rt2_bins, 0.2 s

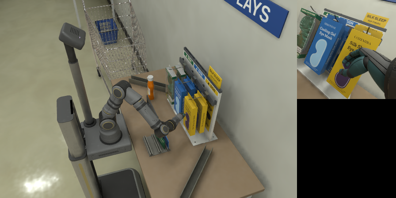R 486 -112 202, 41 51 -75, 81 17 56, 17, tips 12 25 104, 20 55 105, 5 54 105. Base. Camera 45 -1083 1344, 18 71 -68, 96 -27 -3

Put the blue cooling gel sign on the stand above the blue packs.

0 112 127 120 118 147 120 214 129 129 128 128 128 128 128 127 128 128 128 128
